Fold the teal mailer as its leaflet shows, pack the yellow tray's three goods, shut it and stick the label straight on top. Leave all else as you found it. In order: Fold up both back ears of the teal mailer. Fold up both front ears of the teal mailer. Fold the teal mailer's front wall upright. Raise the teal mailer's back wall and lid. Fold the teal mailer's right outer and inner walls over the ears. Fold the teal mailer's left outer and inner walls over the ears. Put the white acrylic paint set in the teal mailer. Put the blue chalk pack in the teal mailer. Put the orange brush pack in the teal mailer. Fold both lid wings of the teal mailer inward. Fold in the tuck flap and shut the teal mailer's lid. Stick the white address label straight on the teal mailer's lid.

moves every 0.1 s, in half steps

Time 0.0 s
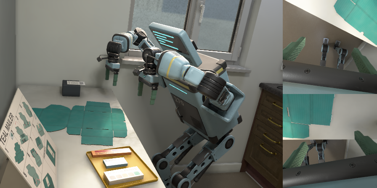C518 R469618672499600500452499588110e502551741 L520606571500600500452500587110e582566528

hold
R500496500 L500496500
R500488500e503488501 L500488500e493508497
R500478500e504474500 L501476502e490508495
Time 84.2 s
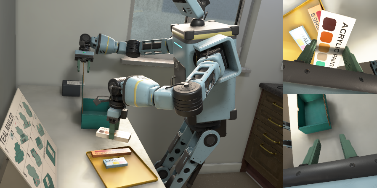C518 R428603659513572432402500481045e498567704 L490632521500600500518500598060e548566475

L470486586500536500500e433510543
L470488586500536500500e434506545
L470488586500536500500
L470492586500538500500
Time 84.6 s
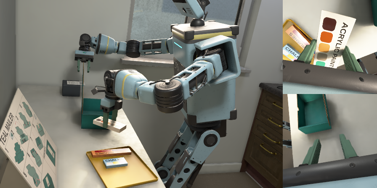C518 R428603659513572432402500481045e498567704 L482630542500600500548500588060e533568485

L469494584501538502500
L470498586501536502500
L470498586500536500500
L470498586500536500500
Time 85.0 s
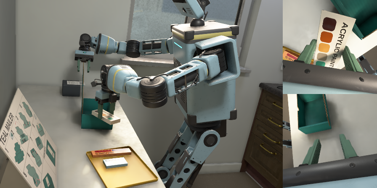C518 R428603659513572432402500481045e498567704 L476629561500600500571500571060e521570500

L468500587500536500500e452496574
L470500586500536500500e454494577
L470498586501536502500e460494578
L470500586501538502500
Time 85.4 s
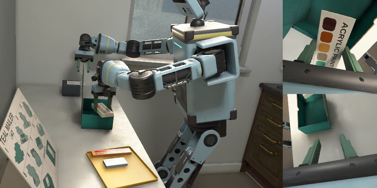C518 R428603659513572432402500481045e498567704 L469629581500600500588500548060e511570517

L470498586500538500500
L470500586500536500500
L471506581501534502500
L482534550501520502500
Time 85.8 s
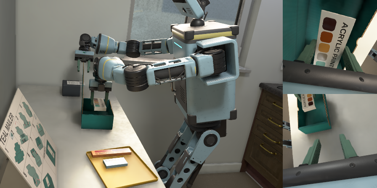C518 R428603660513572432402500481045e498567704 L462630599500600500598500522060e505569536

L495566515
L501582497500500500500
L500578496
L499558498e509520513
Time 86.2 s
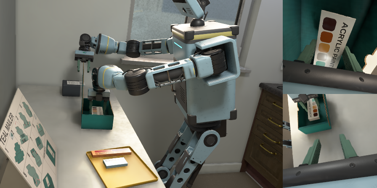C518 R428603659513572432402500481045e498567704 L461644601501600500598499519060e508576542

L500538500e504510509
L500520500
L502512499500500500512
L500502500
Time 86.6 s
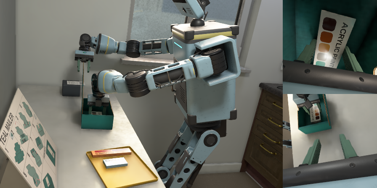C518 R429603660513572432402500481045e498567704 L461652601500600500598500519061e508578544

hold
hold
hold
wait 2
L500494500
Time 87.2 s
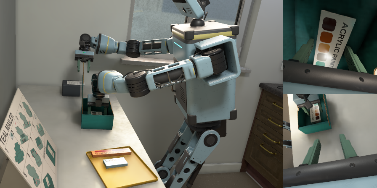C518 R428603659513572432402500481045e498567704 L461652601500600500598500519072e508578544

L500480500
L500448500
L499418498500500500497
L503412493500496500500
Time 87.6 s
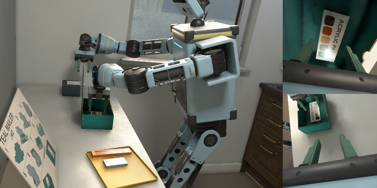C518 R428603660513572432402500481045e498567704 L461639601500600500598500519069e507574540

L506422484500492500497
L513454461499482498500
L520484439499470498500e510494434
L524498430500464500500e516500425
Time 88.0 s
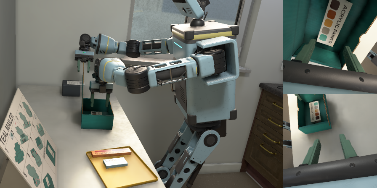C518 R428603660513572432402500481045e498567704 L464630593500600499595500533066e507570530

L523498428500464500500
L524500430502464499500
L524500430502466499500
L524498430499466498500
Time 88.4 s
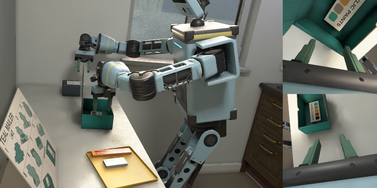C518 R428603660513572432402500481045e498567704 L470630575500600500580500560066e513571514

L524498430499464498500
L524500430500464500500
L524502430500466500500e539496442
L524504430500466500500e538494445
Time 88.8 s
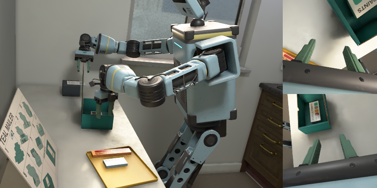C518 R428603659513572432402500481045e498567704 L475630560500600500561500579066e521571500

L524506430499464498500e542496447
L524508430499464498500
L522506431500466500500
L524510430500466500500
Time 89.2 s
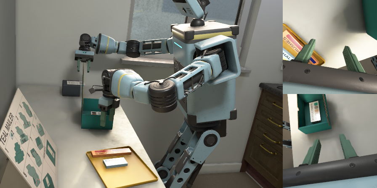C518 R428603660513572432402500481045e498567704 L480631546500600500541500591066e530570489

L524508430500464500500
L522506431500464500500
L524508430500466500500
L524508430500466500500
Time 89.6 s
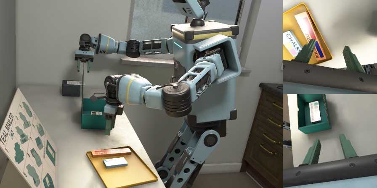C518 R428603660513572432402500481045e498567704 L485633531500600500515500599066e542569480

L524508430502464499500
L522508431500464500500e547480470
L524508430500466500500
L522508431500466500500
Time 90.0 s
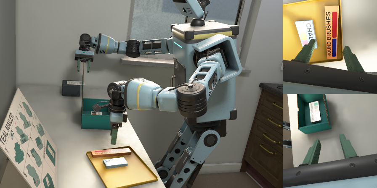C518 R428603660513572432402500481045e498567704 L491635513500600500484500599066e553565473

L524510430499464498500
L524508430500464500500
L522506434500468500500
L514504460500480500500
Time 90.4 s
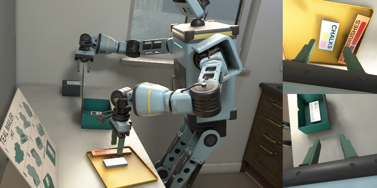C518 R429603659513572432402500481045e498567704 L496637499500600500460500592066e563562468

L504502488
hold
hold
hold
hold
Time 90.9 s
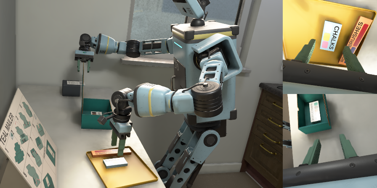C518 R428603660513572432402500481045e498567704 L496637498500600500459500591066e564561468

L500498500
hold
hold
hold
L500548500500500500497
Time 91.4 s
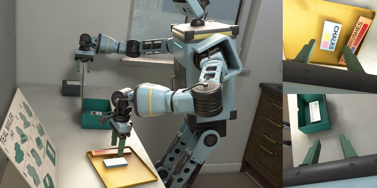C518 R428603660513572432402500481045e498567704 L496636498500600500459500591066e564561468

L498590501500500500496
L498578501
L499542498
L502518499
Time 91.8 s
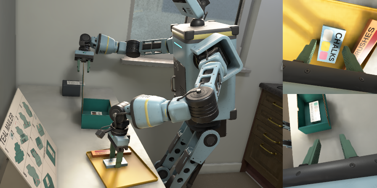C518 R428603659513572432402500481045e498567704 L496651498500600500459500591062e561567470

hold
hold
L500500500500500500497
L500500500500500500496
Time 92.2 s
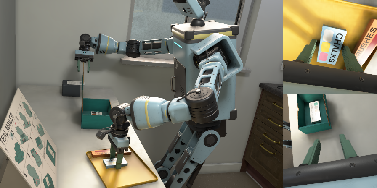C518 R428603660513572432402500481045e498567704 L496652498500600500459500591062e561568470

L500500500500500500497
hold
L500500500500500500497
hold
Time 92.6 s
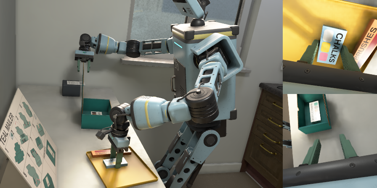C518 R428603660513572432402500481045e498567704 L496652498500600500459500591053e561568470

L500500500500500500497
hold
L500500500500500500497
hold
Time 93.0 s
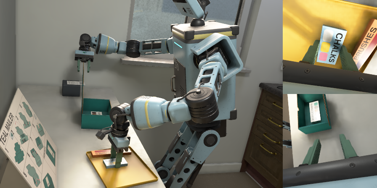C518 R428603659513572432402500481045e498567704 L496652498500600500459500591048e561568470

L500500500500500500497
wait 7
L500498500
L500486500
L500470500
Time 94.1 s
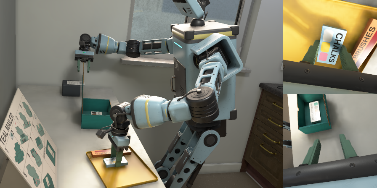C518 R428603659513572432402500481045e498567704 L496651498500600500459500591047e562567470

L500446500
L500432500e505468490
L500454500
L500486500
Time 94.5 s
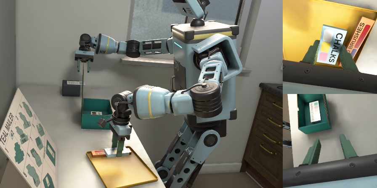C518 R429603660513572432402500481045e498567704 L496639498500600500459500591047e563562468

hold
hold
L489494531500514500500
L480488561500530500500
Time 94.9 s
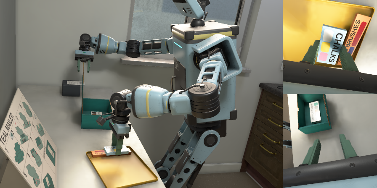C518 R429603659513572432402500481045e498567704 L494639503500600500466500594047e562563469

L476484573500536500500
L476486573499536498500
L476488573500536500500
L476486570500536500500
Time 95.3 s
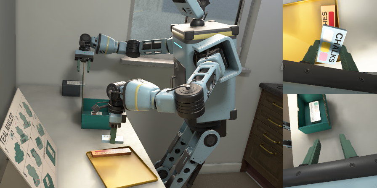C518 R428603659513572432402500481045e498567704 L489636519500600500493500600047e551567474

L476486570500536500500
L476486573500536500500e447506532
L477486572500536500500
L476486570500536500500
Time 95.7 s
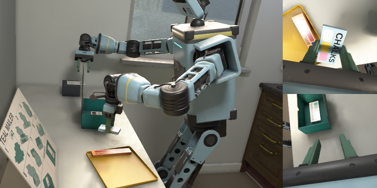C518 R428603660513572432402500481045e498567704 L484632535500600500521500598047e540569481

L476488570500536500500
L477488572500536500500
L477490572500536500500
L475492571501534502500
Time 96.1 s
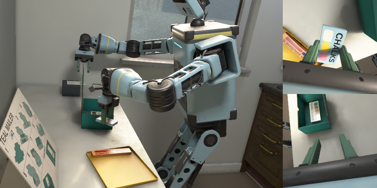C518 R428603659513572432402500481045e498567704 L478630551500600500547500588047e529571490

L476494570500534500500
L477498572500536500500e454496554
L476500573500536500500
L476500570500536500500
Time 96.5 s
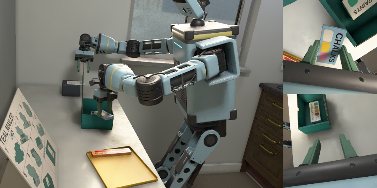C518 R428603659513572432402500481045e498567704 L473630566501600500569500572047e519570503

L476500570501536502500
L476500570501536502500
L477500572500536500500
L477500572500536500500
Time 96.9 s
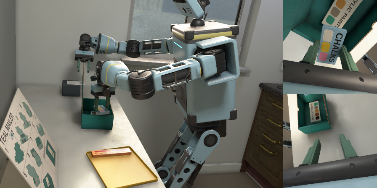C518 R428603659513572432402500481045e498567704 L468630582501600500587500550047e511571517

L475502571501534502500
L475502571501534502500
L477500572500536500500
L478504566500534500500
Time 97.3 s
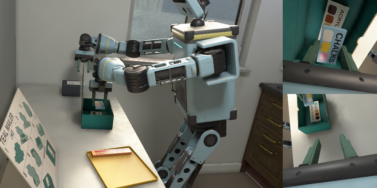C518 R428603659513572432402500481045e498567704 L463630598501600500597499525047e506570533

L486526540501520502500e493500548
L494548513
L500560500
L501560497500500500500
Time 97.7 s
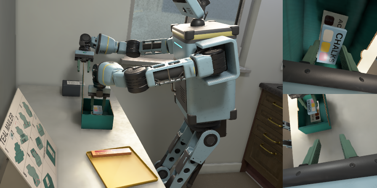C518 R428603659513572432402500481045e498567704 L461641601500600500598500519047e506572540

L502548499
L501534502
L500522500
L500512500500500500512
